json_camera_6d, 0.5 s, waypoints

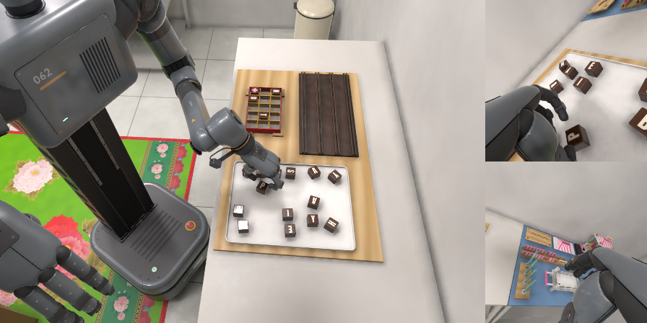R -224 138 439, 3 56 83, 82 45 -34, 96, tips 17 -13 122, 29 106 123, 6 107 125, -18 107 121. L 57 58 971, 4 55 84, -94 -26 21, 21, tips 17 -20 108, 26 -73 109, 6 -43 74, -13 -40 67. Camera 890, -3 -56 -83
{"right": {"position": [-0.224, 0.138, 0.439], "rotation": [0.565, -0.692, 0.449, 0.824, 0.452, -0.342], "gripper": 0.096, "thumb": [0.017, -0.013, 0.122], "index": [0.029, 0.106, 0.123], "middle": [0.006, 0.107, 0.125], "ring": [-0.018, 0.107, 0.121]}, "left": {"position": [0.057, 0.058, 0.971], "rotation": [-0.333, 0.797, -0.504, -0.942, -0.261, 0.210], "gripper": 0.021, "thumb": [0.017, -0.020, 0.108], "index": [0.026, -0.073, 0.109], "middle": [0.006, -0.043, 0.074], "ring": [-0.013, -0.040, 0.067]}}

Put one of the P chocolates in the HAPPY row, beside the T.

{"right": {"position": [-0.225, 0.139, 0.439], "rotation": [0.569, -0.692, 0.445, 0.822, 0.455, -0.343], "gripper": 0.096, "thumb": [0.017, -0.013, 0.122], "index": [0.029, 0.106, 0.124], "middle": [0.006, 0.107, 0.125], "ring": [-0.018, 0.107, 0.121]}, "left": {"position": [0.058, 0.070, 0.982], "rotation": [-0.335, 0.794, -0.507, -0.941, -0.261, 0.213], "gripper": 0.021, "thumb": [0.017, -0.020, 0.108], "index": [0.027, -0.073, 0.109], "middle": [0.006, -0.043, 0.075], "ring": [-0.013, -0.040, 0.065]}}
